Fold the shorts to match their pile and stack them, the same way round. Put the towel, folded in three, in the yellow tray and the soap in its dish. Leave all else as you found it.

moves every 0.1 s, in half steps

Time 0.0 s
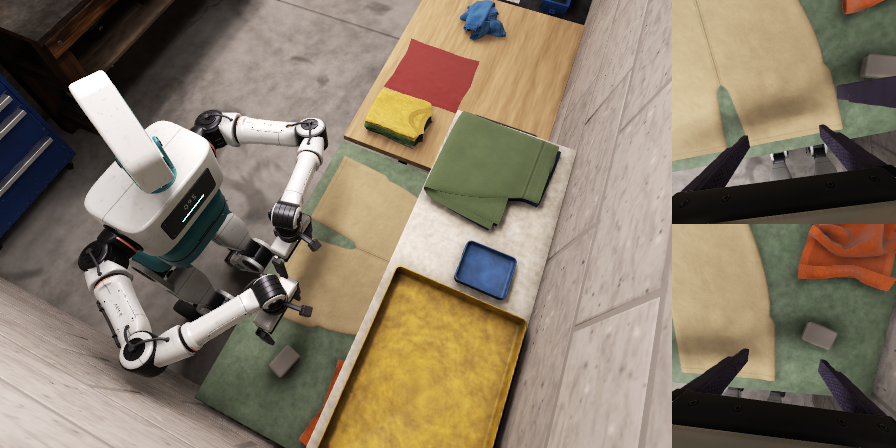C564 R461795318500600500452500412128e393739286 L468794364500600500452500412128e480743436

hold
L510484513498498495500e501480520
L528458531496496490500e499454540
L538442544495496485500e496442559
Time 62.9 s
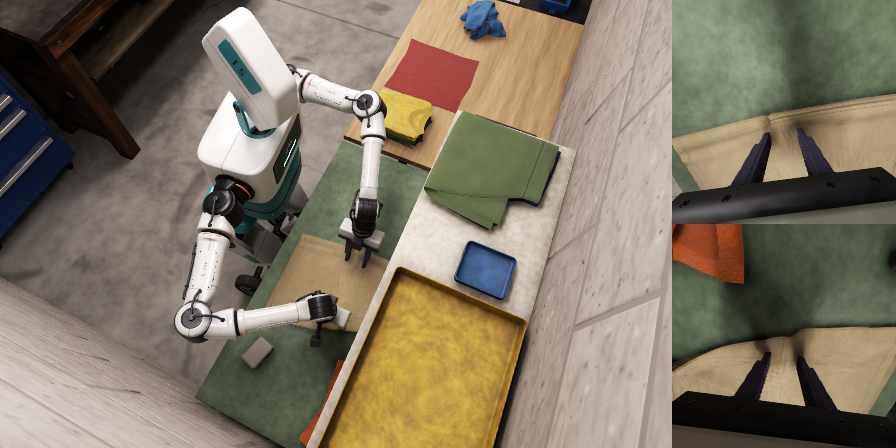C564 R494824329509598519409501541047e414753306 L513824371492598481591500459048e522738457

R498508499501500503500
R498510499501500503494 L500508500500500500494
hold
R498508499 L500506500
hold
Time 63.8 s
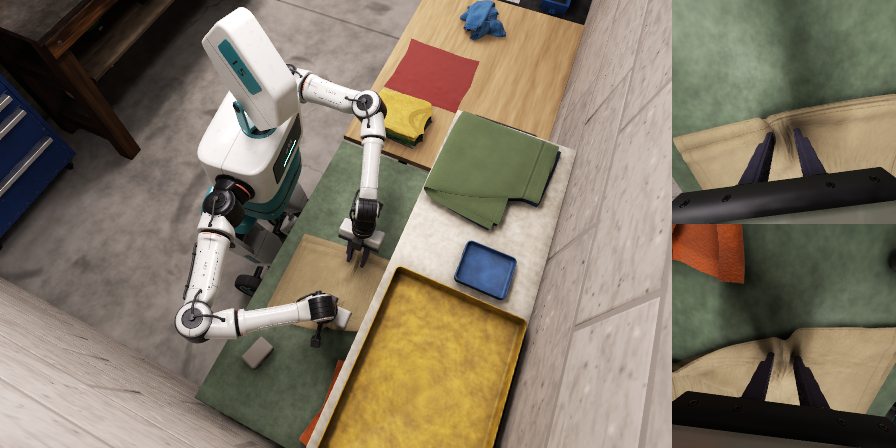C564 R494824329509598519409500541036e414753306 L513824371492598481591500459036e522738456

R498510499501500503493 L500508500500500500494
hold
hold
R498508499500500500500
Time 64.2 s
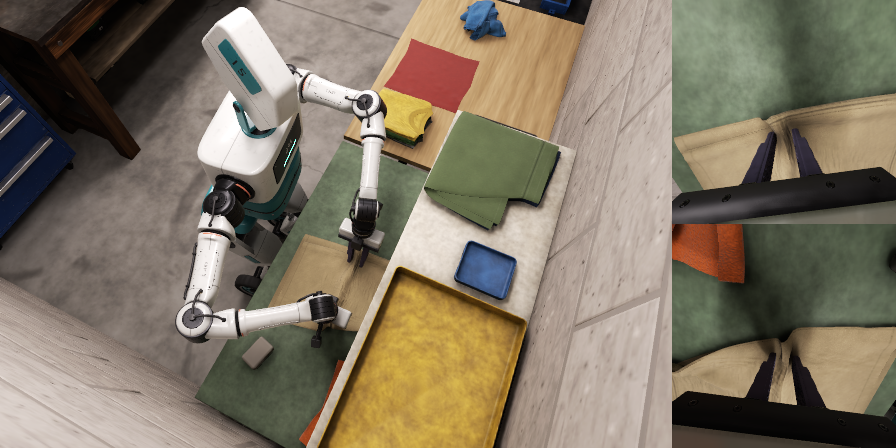C564 R494824329508598519409500541030e414753306 L513824371492598481591499459031e522738456

R498510499500500500494 L500508500502500501493
hold
hold
hold
R498510499502500501493 L499508502500500500494
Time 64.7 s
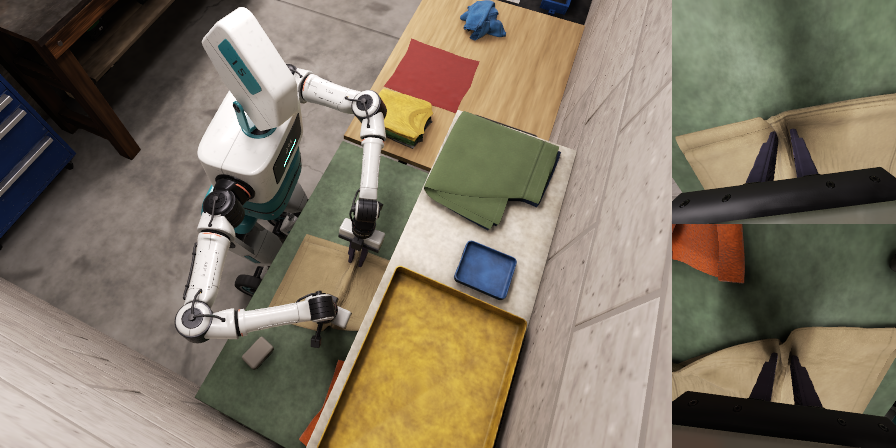C564 R494824329509598519409500541024e414753306 L513824371492598481591500459024e522738456

hold
L500510500
hold
R498510499499500502491 L499508502502500501491
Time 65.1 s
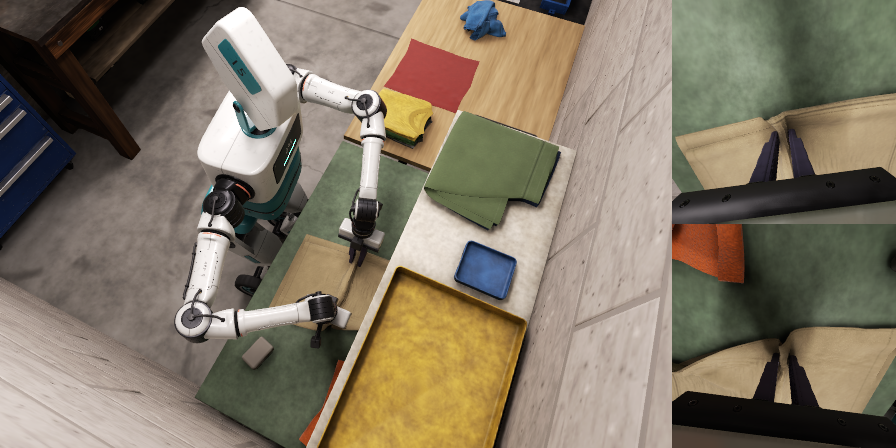C564 R494824329509598519409500541012e414753306 L513824371492598481591499459014e522738456

R498510499499500502491 L499510502502500501491
R500510500499500502494 L500510500502500501493
R500510500500502500494 L500508500502500501493
R498510499500502500495
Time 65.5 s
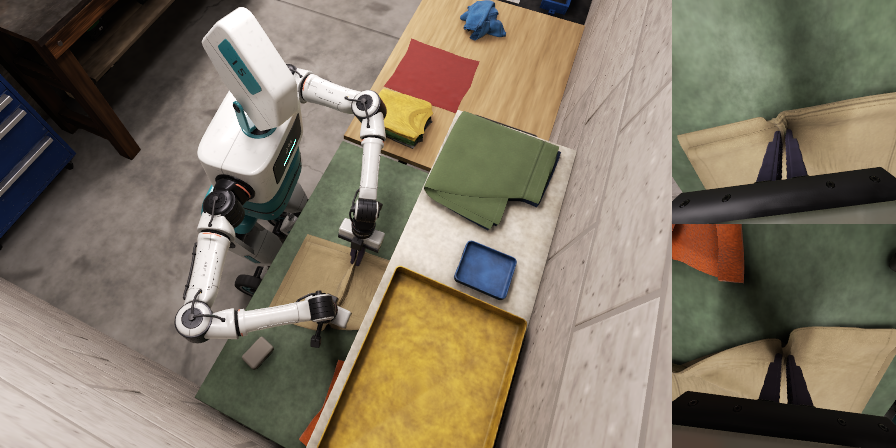C564 R494824329509598519409500541010e414753306 L513824371492598481591500459007e522738456

R498510499500500500495 L502510501
R498510499501500503495
hold
L502508501
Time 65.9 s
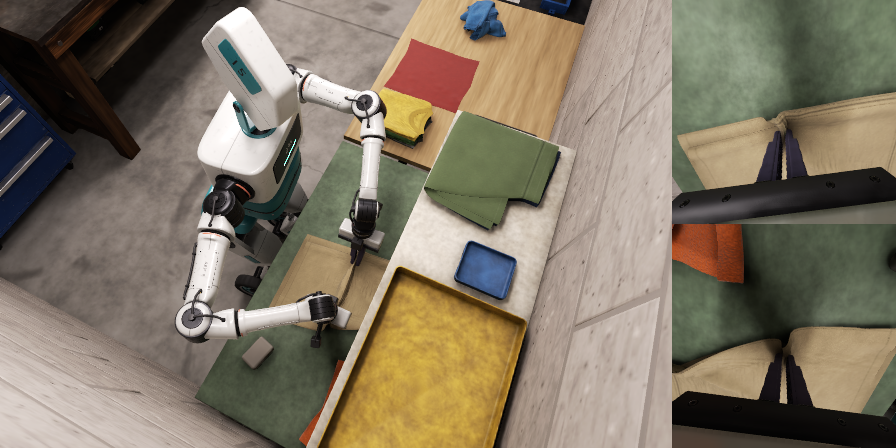C564 R494823329509598519409500541009e414753306 L513824371492598481591500459007e522738456

hold
hold
L502510501
hold
hold
L502508501
hold
hold
L502510501
hold
hold
L502508501
hold
hold
L502510501
hold
hold
L502508501
hold
hold
L502510501
hold
hold
L502508501
hold
hold
L502510501
hold
hold
L502508501
hold
hold
L502510501
hold
hold
L502508501
hold
hold
L502510501
hold
hold
hold
L502508501
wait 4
R498502499 L501500503500502500500
R498494499 L501492503
R498486499498500499500 L501484503
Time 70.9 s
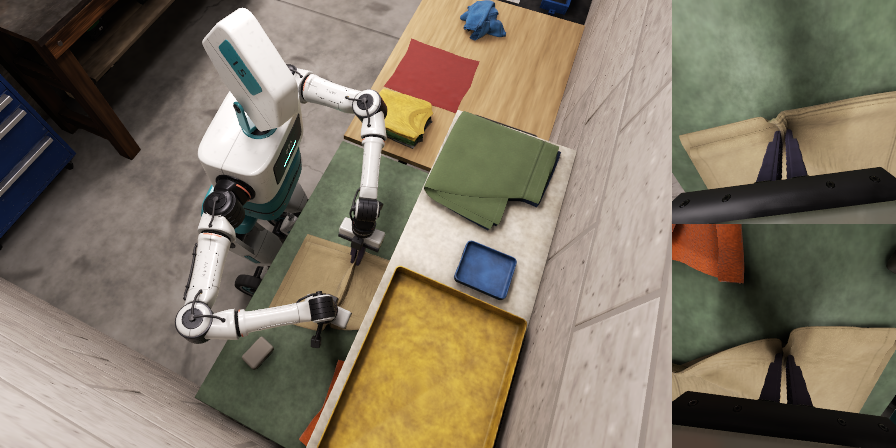C564 R494823329508598520409499541009e414753306 L513823371492598481591500459007e522738457

R498478499 L501478503
R498472499 L501470503
R499466497 L501464503499500502500
R498462499 L499462502
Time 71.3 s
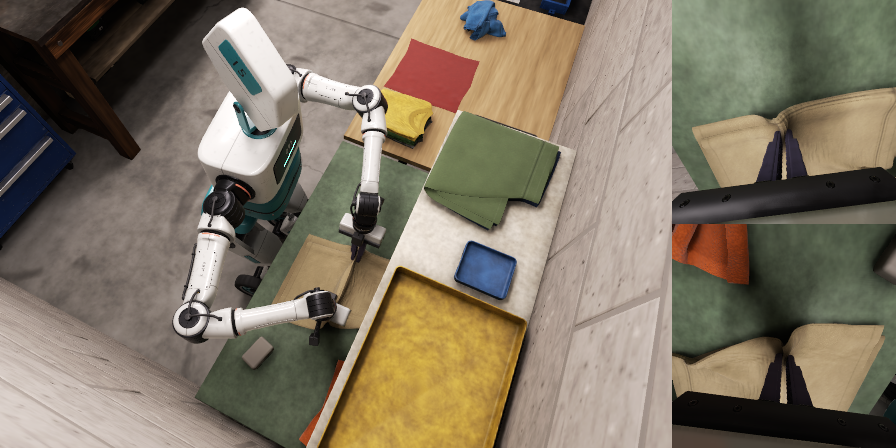C564 R494816329509598519409500541009e413752306 L513816372491598480591500459007e522735458

R498462499 L499462502
R498462499 L500462500
R498462499 L502462501
R498462499499500502500 L499462502
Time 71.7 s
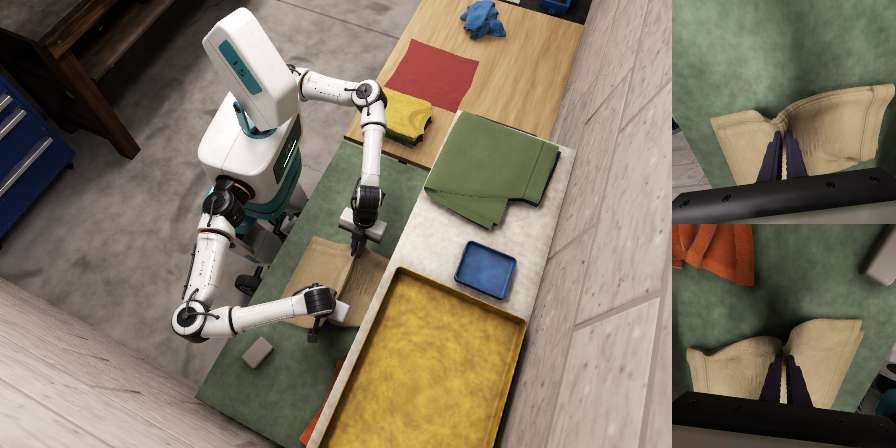C564 R493807329509598519409500541009e413751306 L513807372491598480591500459007e521731459

R500462500 L499460502
R500462500 L499460502
R498464499 L499464502
R498478499 L500478500
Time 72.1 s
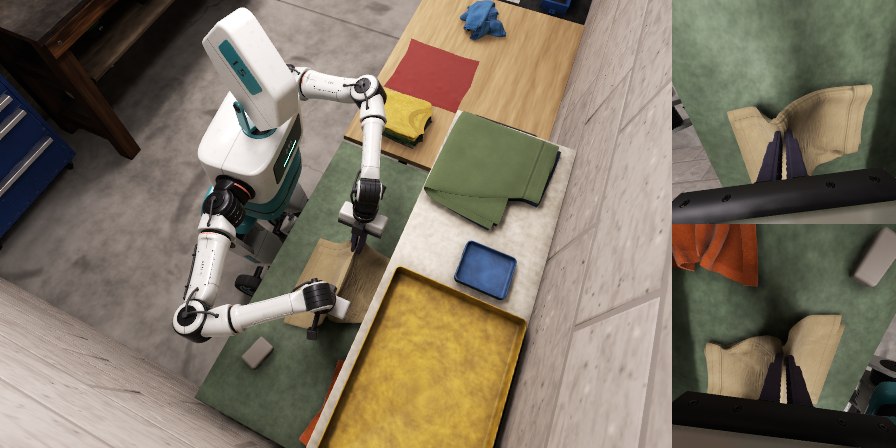C564 R493799329508598519409500541009e415750306 L512799372491598480591500459007e520727460

hold
hold
hold
hold
R497482501497500497500 L498482504500500496500
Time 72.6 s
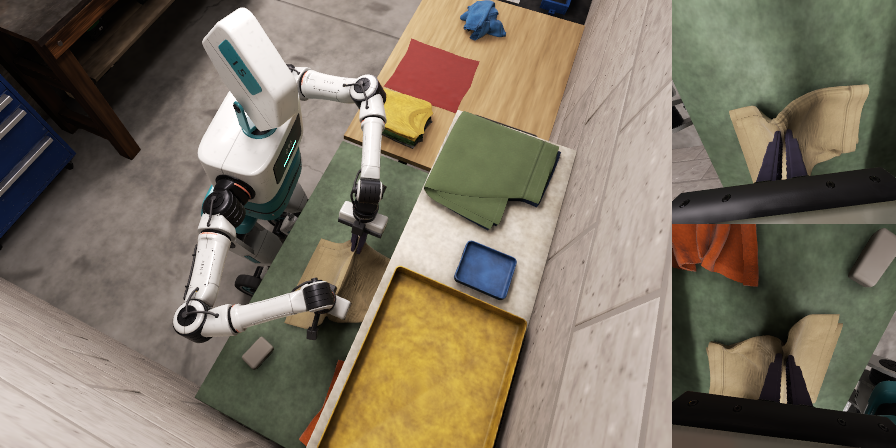C564 R493799329508598519409500541009e415749306 L512799372491598481591500459007e520727460

R494464504497500492500 L495464507497500492500
R491456505497502492500 L495456507497500490500
R494458504497502492500 L495458507497500490500
R494458504495500491500 L495458507497500492500
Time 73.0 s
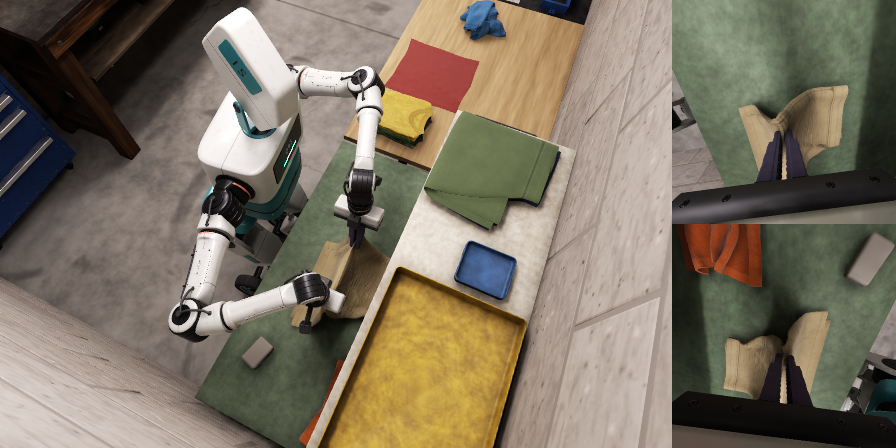C564 R492791330514598516409506541009e412749307 L511791373497598479591493459007e518721462

R493456506495500491500 L495456507497500492500
R493456506497502492500 L493456506497500492500
R492460503496502494500 L493460506497502492500
R495476502497500497500 L496476505
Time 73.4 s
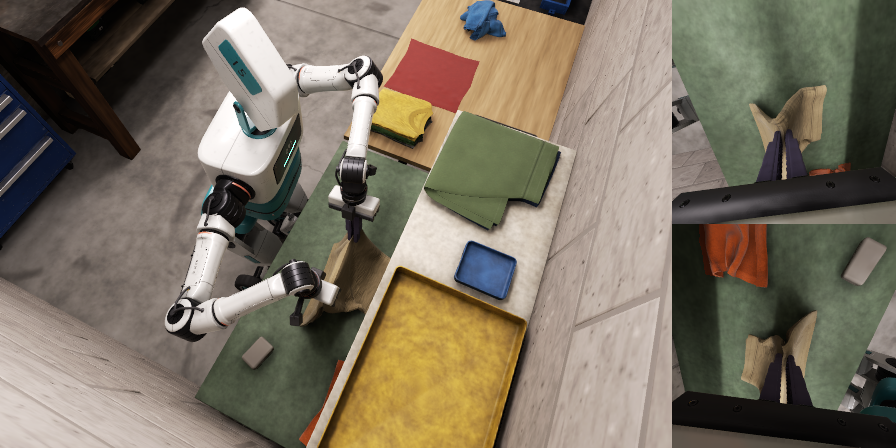C564 R490781331521597513410513542009e410748307 L510781374503597476590487459007e516715465

L501492503501500498500
hold
R501500498
hold
